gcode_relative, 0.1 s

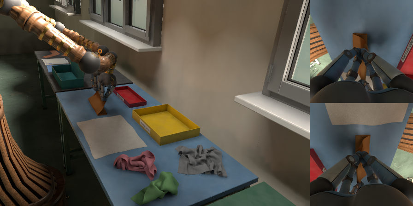R 595 -75 110, -19 1 -98, -65 74 14, 0, tips 0 -9 183, 9 2 183, -4 10 182, -16 2 179. L 607 119 110, -19 1 -98, 74 66 -13, 0, tips 0 8 183, 11 -2 182, -3 -8 183, -16 -2 178. Base. Camera 49 -1652 808, 48 78 -40, 87 -50 6

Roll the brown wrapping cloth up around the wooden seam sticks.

T1 G91 G1 X8.0 Y0.4 Z-6.3
T2 G91 G1 X7.5 Y-1.1 Z-6.2 A0.0 B0.5 C0.0 S0.0
